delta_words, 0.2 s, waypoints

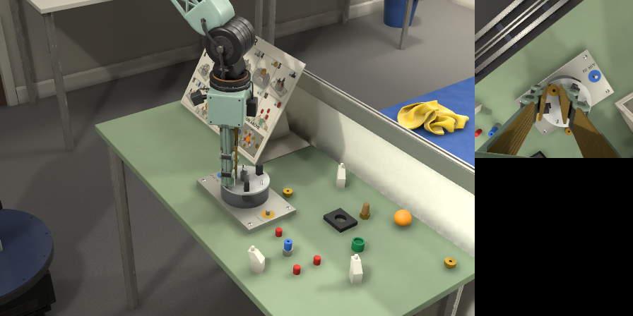R -11 838 1208, 0 100 0, 17 0 98, 24. Base. Camera 1693, 1 55 84, 100 -1 0

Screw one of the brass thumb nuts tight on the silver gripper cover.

R right 0 tipaway 0 open 15 B500500500
